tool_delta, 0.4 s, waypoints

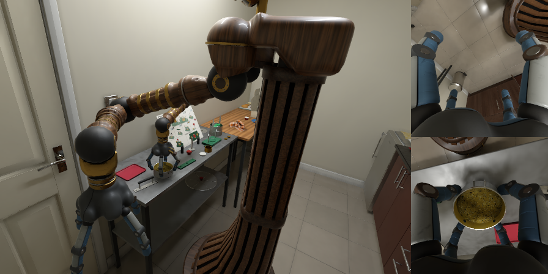R -215 683 1068, 0 100 0, -100 0 -2, 114, tips 0 -67 179, 67 0 179, 0 66 179, -66 0 179. L -228 491 407, 0 100 0, 32 0 95, 195, tips 0 110 179, 110 0 179, 0 -110 179, -110 0 179. Base. Camera 731, 3 40 92, 100 -6 0

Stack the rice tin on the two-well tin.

R498497462500500501485t500508499i487500498m500487498r514500498 L500500500500500500500 B500500500
